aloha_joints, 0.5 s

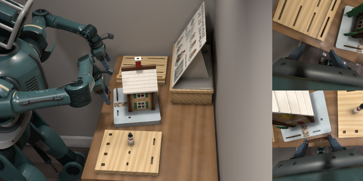R joints 94 -7 -100 96 -108 81 -83, 380 135 131, 34 6 -94, 16 -99 -1, 67. L joints 107 109 -116 131 -112 70 -144, 323 437 114, 34 6 -94, 17 -98 0, 84. Torso joints 391. Base. Camera 739 -1220 1202, -13 79 -60, 99 12 -6
[1.871, 1.907, -2.027, 2.294, -1.963, 1.216, -2.507, 0.76, 1.635, -0.128, -1.748, 1.677, -1.888, 1.408, -1.445, 0.61, 0.391, 0.000, 0.000, 0.000]

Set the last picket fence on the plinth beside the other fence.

[1.871, 1.908, -2.027, 2.294, -1.962, 1.215, -2.508, 0.76, 1.526, -0.183, -1.853, 1.495, -1.968, 1.288, -1.522, 0.52, 0.391, 0.000, 0.000, 0.000]
